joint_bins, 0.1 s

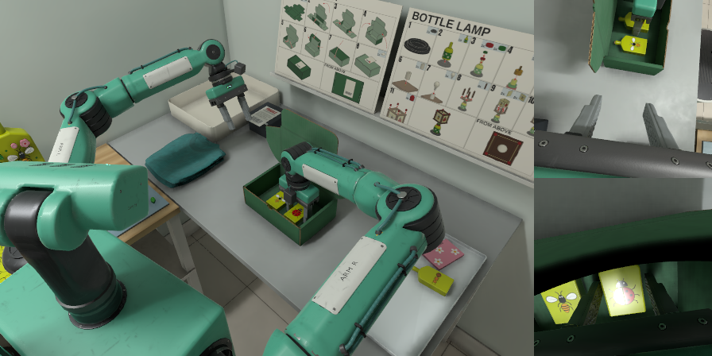R joints 103 12 -112 84 105 -72 79, 618 6 16, 0 1 -100, -21 -98 -1, 57. L joints 104 42 -93 68 125 -91 -73, 692 256 209, -10 -47 -88, -98 21 -1, 56. Torso joints 446. Base. Camera -18 -377 837, 59 45 -67, 57 -82 -5

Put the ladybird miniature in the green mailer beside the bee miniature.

128 128 128 128 128 128 128 143 128 128 128 128 128 128 128 129 128 128 128 128
